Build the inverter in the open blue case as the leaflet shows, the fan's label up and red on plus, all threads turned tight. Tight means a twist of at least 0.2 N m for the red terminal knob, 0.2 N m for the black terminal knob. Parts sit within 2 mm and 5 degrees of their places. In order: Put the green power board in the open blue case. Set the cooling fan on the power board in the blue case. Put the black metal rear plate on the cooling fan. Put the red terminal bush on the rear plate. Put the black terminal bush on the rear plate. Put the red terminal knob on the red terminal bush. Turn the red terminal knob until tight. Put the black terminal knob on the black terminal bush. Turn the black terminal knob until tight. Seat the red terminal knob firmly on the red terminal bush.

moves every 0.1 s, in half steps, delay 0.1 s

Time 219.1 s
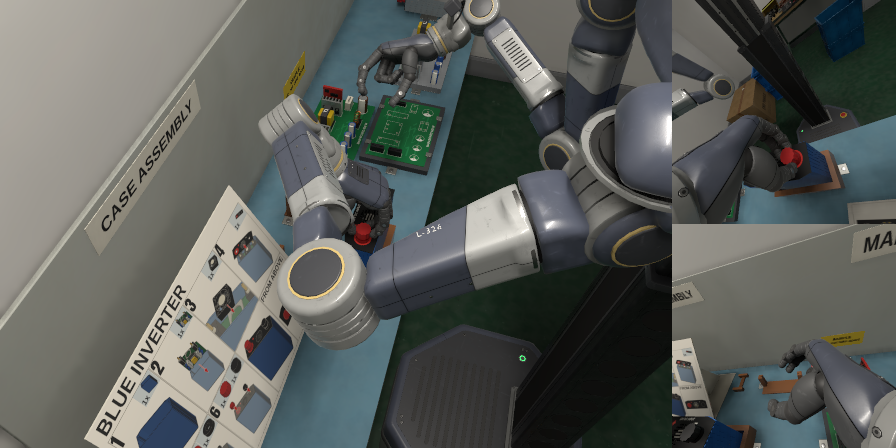C551 R523671468459564435415500553050t515514624i524579625m506580625r490540566l479539560e608672431 L513684398500600500400500505015t518468623i523434625m505442624r490458556l478459551e499624329

hold
L501498496500506500500
L502498494500514500500
L502498494500522500500t496475489
L501498493500530500500
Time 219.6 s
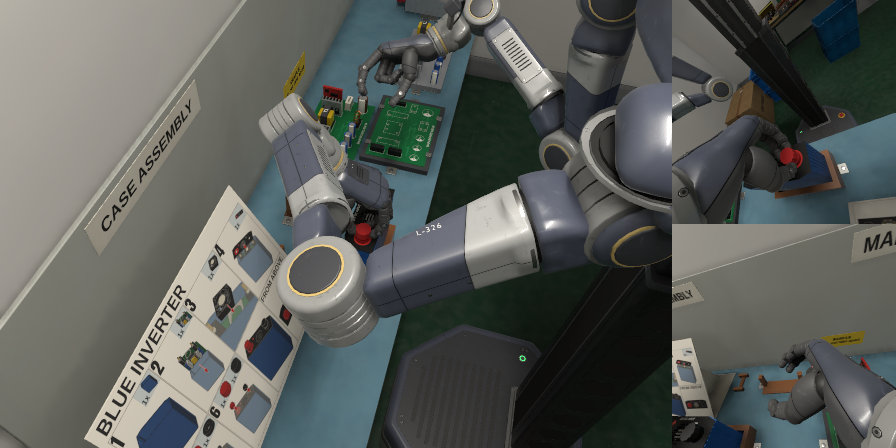C551 R523671468459564435415500553050t515514624i524579625m506580625r490540566l479539560e608672431 L513684398500600500401500511015t518468623i522434625m505442624r490457556l478458550e499624331

L502498494499526501500
L502498494499514501500t495475490i499518494m501508496
hold
Lt501476490i499521493m501505498
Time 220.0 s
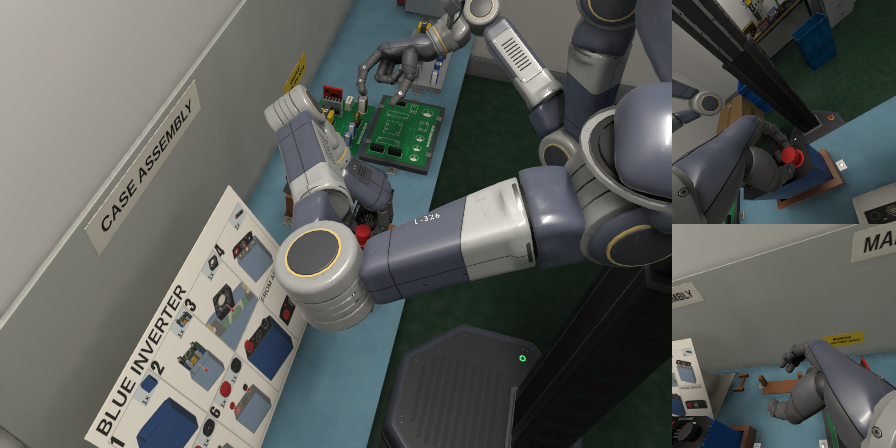C551 R523671468459564435415500553050t515514624i524579625m506580625r490540566l479539560e608672431 L513684398500600500403500525010t512465622i523434625m505446622r490457556l478458550e498623334

Lt505480493i498521493m500505499
L497494492t507489497i499514496m500502501r500499500
L497484492t507494499i498511497m500499501
L497476492t507498500i499509498m500496502e494484498
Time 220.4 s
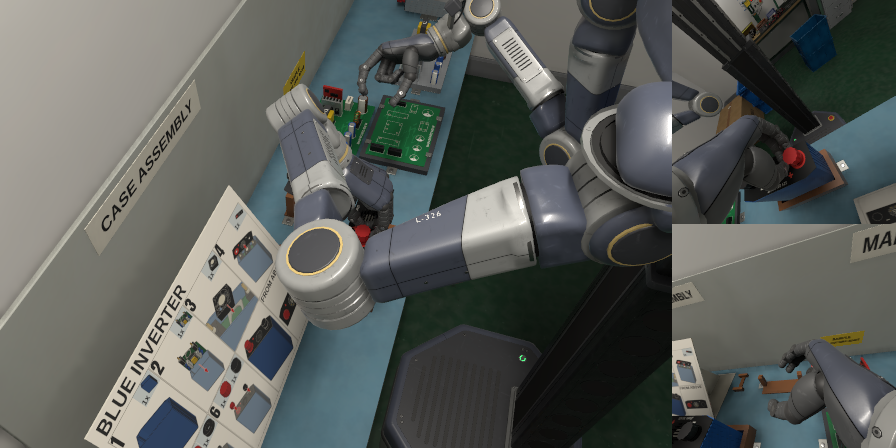C551 R523671468459564435415500553050t515514624i524579625m506580625r490540566l479539560e608672431 L513684398500600500403500525005t508461622i524435625m506447623r490457556l478458550e498623334

L500472492t506500501i499508498m500495502e493480499
L500472492t503499500i500505499m500499501
L498474493t499498499i500500499m500503499
L498480496t498500499i500497500m500502498
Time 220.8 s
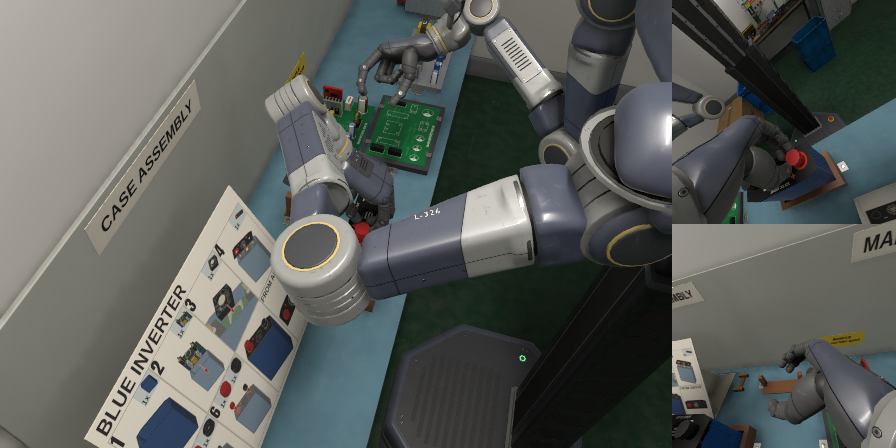C551 R523671468459564435415500553050t515514624i524579625m506580625r490540566l479539560e608672431 L513679397500600500403500526007t512463623i523439625m506444625r490457556l478458550e497620333

L501484499t500511501i500487501m500487500r500502503l501502502
L503488500t503517502i500486501m500483501r500501503l501502505
Lt504515502i500492500m500483502r500502506l500501504
Lt503509501i500499500m500491501r500501503l500501506
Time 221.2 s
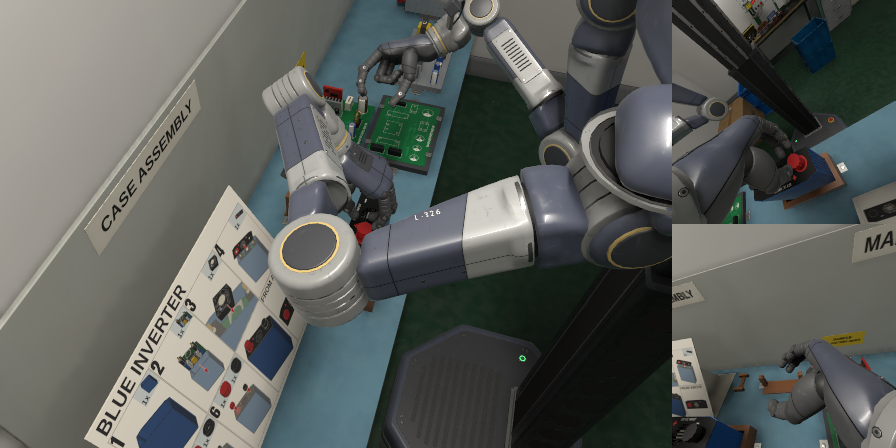C551 R523671468459564435415500553050t515514624i524579625m506580625r490540566l479539560e608672431 L513676397500600500403500525031t512474624i524425626m506432625r490458559l479460554e497619333

Lt502504500
Li500501500r500500502l501500504
L501494493499496499500t501507500i500494500m500493500l501500502
L499482483497486500500t501511501i500490500m500489500r500500502
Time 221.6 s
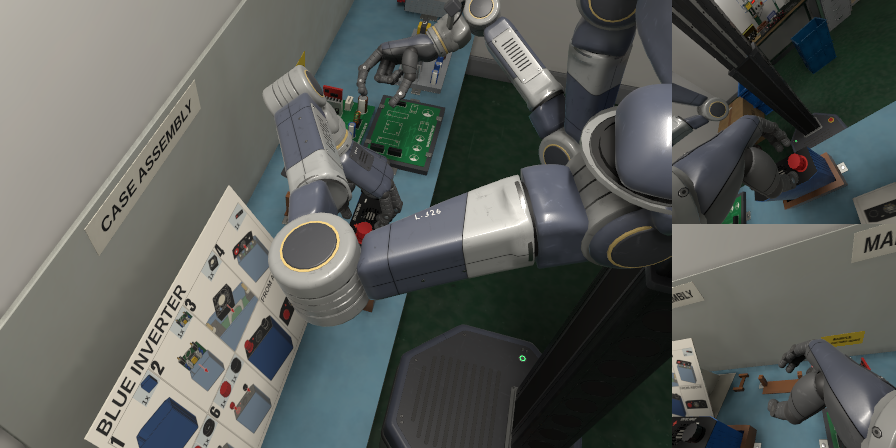C551 R523671468459564435415500553050t515514624i524579625m506580625r490540566l479539560e608672431 L513676397500600500403500525040t514480624i524426626m506426625r490459562l479461559e497619333

L498472472493476502500m500491500r500500502
L499466465493470502500t500505500r500500502
L499462462492466500500e504484450
L496460462492464500500r500501501e506478449
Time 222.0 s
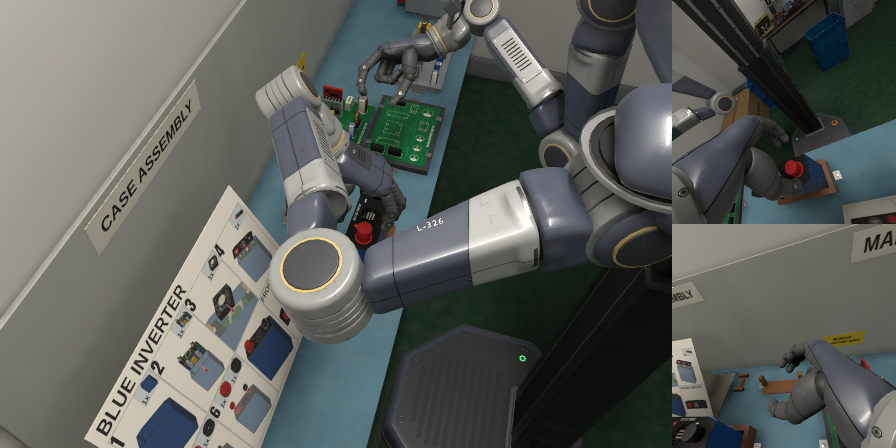C551 R523671468459564435415500553050t515514624i524579625m506580625r490540566l479539560e608672431 L512671392499600496400500510059t515490625i524416626m506416625r490459564l479461559e497618326

L495460461490466499500r500501501
L496462462490466499500
L496462462491466498500
L496462462491466498500
